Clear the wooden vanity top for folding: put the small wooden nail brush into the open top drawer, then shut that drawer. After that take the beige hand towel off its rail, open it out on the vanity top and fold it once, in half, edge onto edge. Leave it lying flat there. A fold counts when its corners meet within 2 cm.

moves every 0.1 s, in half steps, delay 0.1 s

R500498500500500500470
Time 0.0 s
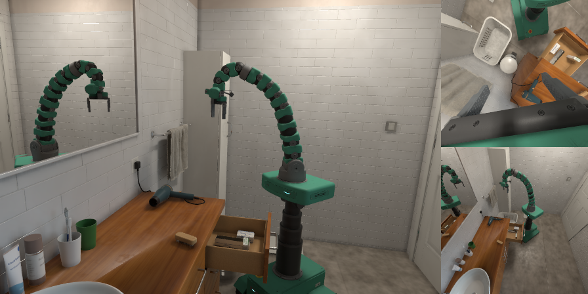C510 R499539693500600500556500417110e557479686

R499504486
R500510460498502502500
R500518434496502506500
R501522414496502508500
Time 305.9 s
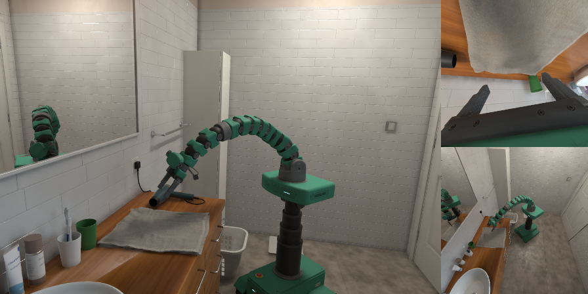C510 R443610562444579475542500409110e527534610

R596474535507492488500
R596472535507492488500
R596472535507494488500
R596472535507494488500
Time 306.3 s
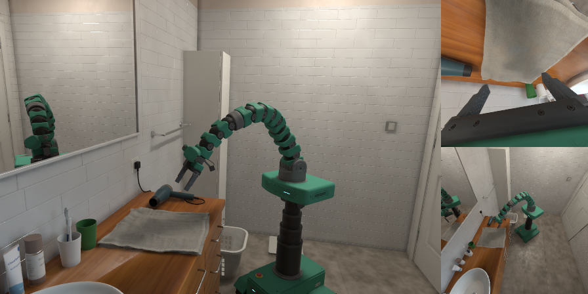C510 R463605569452584475547501412110e542519612

R594472535507494488500
R596474535507494488500
R594470535507492488500
R594474537507492488500
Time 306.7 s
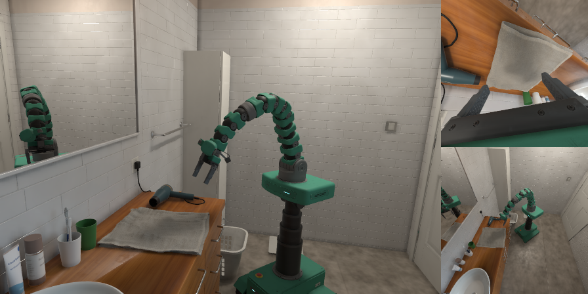C510 R482600576459588476551500414110e553510617

R588474531507494488500
R574480528505496490500
R553482519504496492500
R531490510
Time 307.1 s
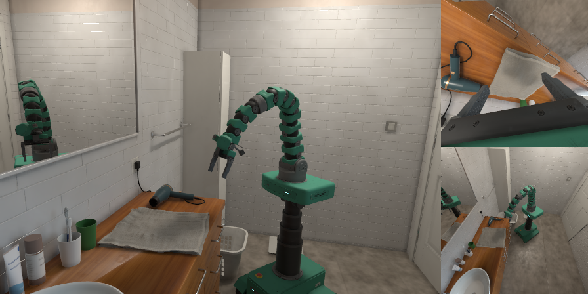C510 R502595584467592478555500416110e567501624

hold
hold
hold
hold
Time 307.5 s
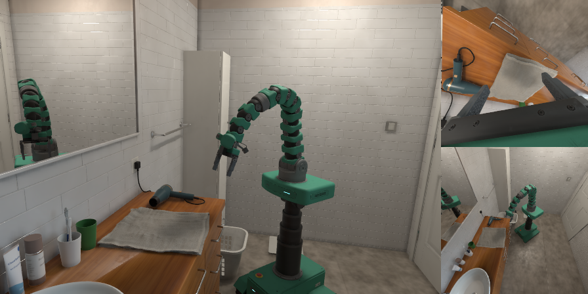C510 R504594585469592479555499417110e568500624

hold
hold
hold
hold
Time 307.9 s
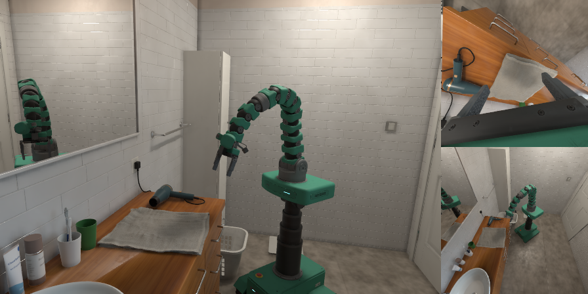C510 R504594585469593479555499417110e568500624

hold
hold
hold
hold
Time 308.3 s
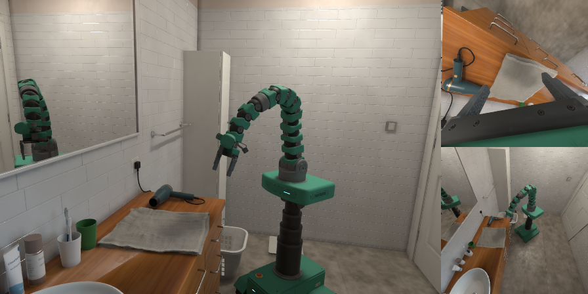C510 R504594585469593479555499417110e567500624

done
